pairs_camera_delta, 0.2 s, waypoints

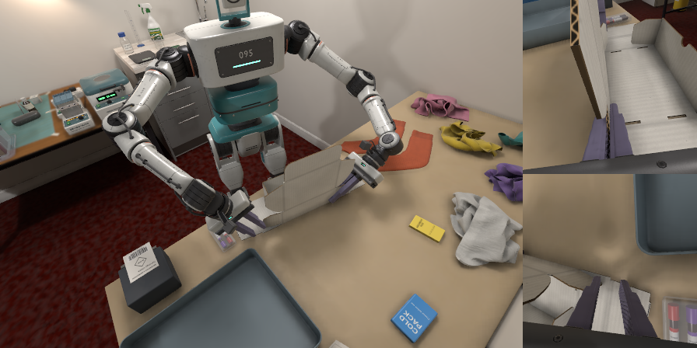R -15 173 734, 51 47 72, -77 63 13, 31. L 245 84 810, -67 70 23, -42 -62 66, 2. Base. Camera 676, -8 -70 -71

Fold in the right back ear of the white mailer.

R: position x=+5 y=-20 z=+21 rotation rx=-3.7 ry=+0.4 rz=+0.6 grip=+1 | L: position x=-10 y=+3 z=-1 rotation rx=+0.0 ry=+0.3 rz=+0.3 grip=-2 | base forward=+0 left=+0 turn_left=+0.0
